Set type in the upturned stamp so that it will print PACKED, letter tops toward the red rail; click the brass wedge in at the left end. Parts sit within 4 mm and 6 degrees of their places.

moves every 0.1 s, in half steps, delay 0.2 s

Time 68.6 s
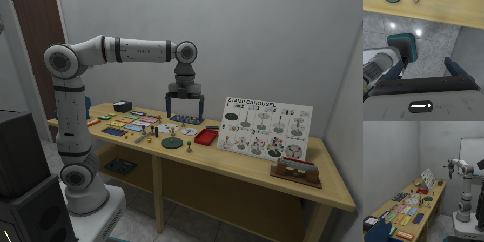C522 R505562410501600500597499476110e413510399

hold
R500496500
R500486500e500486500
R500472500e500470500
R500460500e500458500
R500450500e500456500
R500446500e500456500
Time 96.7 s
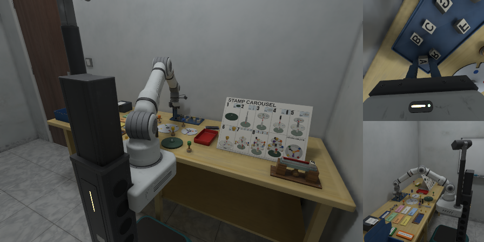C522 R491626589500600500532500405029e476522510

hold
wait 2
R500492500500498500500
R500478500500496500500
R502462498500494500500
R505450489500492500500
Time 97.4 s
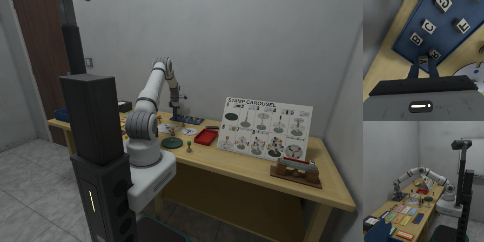C522 R491626589500600500532500405023e476522510

R514442476500488500500
R522438460500484500500
R530440443500480502500
R537442428498478500500
R545448413498474500500
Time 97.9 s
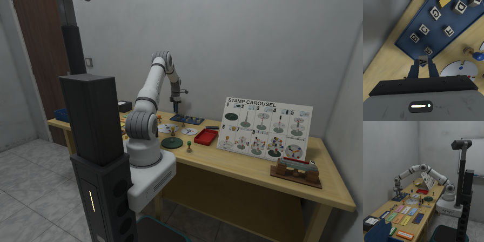C522 R494613585500600500541500409023e477513503

R550452402500470500500
R555458394500466500500
R559464389498464500500
R561472387498460500500
R563476385500458500500
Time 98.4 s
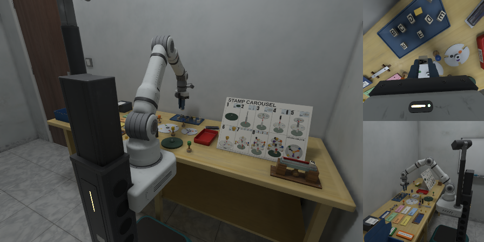C522 R506600561500600501563501422023e480496485

R565480385500458500500
R565484385500456500500
R567490385498454498500
R567492385498452498500
R569496386500452500500
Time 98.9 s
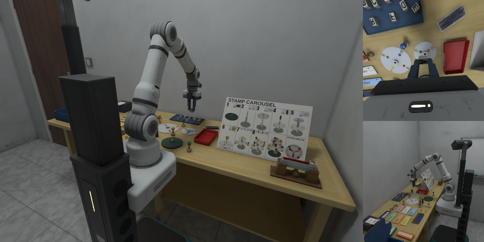C522 R522594531499600501587501451023e483485464

R573498388500452500500
R575500388498452498500
R577502390498452498500
R579504391500454500500
R583506393500454500500
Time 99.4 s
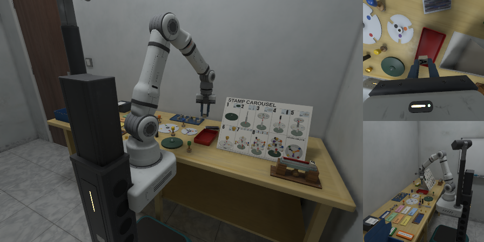C522 R540593501500600501600501492023e485481449

R586506397500454498500
R588508398500456498500
R592510400498456498500
R597510404498458498500
R597510406500460498500
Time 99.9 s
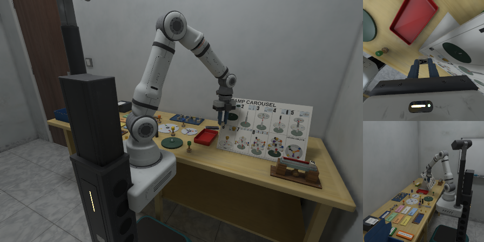C522 R561595474499600501594500533023e493481441

R599512405500462500500
R601512407500464500500
R601514411500466498500
R601512411500468498500
R601512411500470498500
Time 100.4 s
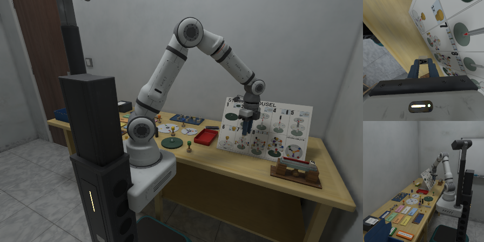C522 R585597449499600501577500564023e510488435

R602514413500472498500
R598514418498476498500
R593512422498480498500
R585510429500482498500
R574508438500484500500
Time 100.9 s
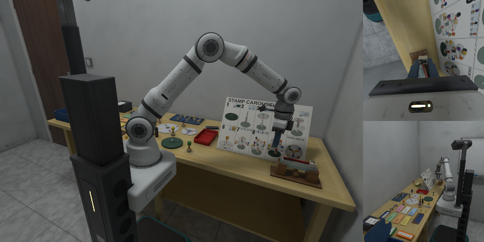C522 R611600426500600500557500582023e528501426

R563506449500488500500
R548506461500492498500
R533504472500494498500
R520502482
hold
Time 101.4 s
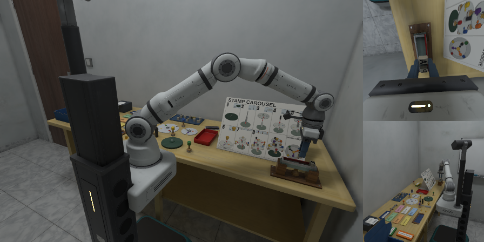C522 R629602410500600500546500589023e541516419

hold
hold
hold
hold
hold
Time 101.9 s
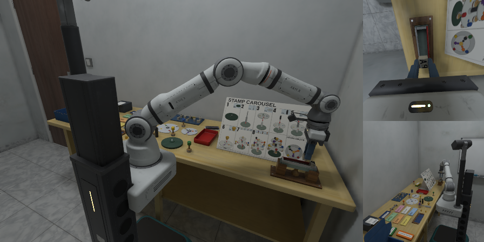C522 R632603408500600500545500589023e543518417

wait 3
R502502500
R504506500
R506510497
R504514498
R502518498
R502520500
R502518500
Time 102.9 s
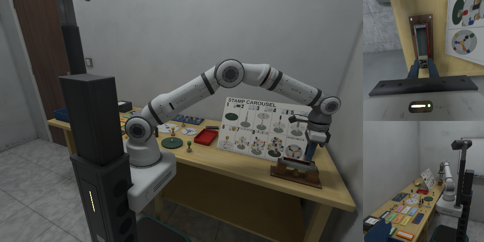C522 R633605408500600500545500589023e544520417

R500514500
R500512500
R498510500
R500508498
hold
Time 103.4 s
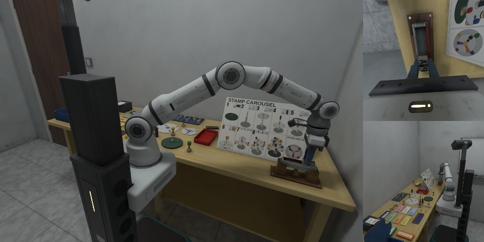C522 R633609408500600500545500589023e545522417

hold
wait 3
R498502500500500500513
hold
hold
R500500500
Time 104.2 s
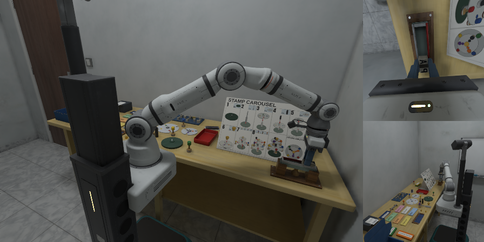C522 R633610408500600500545500589023e545522417

hold
hold
R500494500
R500484500
R491474507
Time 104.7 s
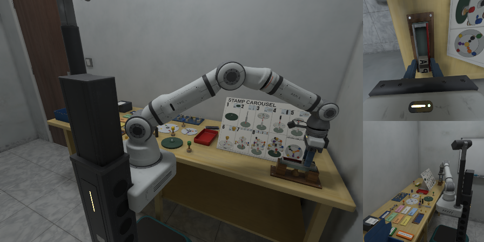C522 R633610408500600500545500589036e545522417

R478466518500498500500
R461460534
R447460548
R432462559500498500500
R419464571
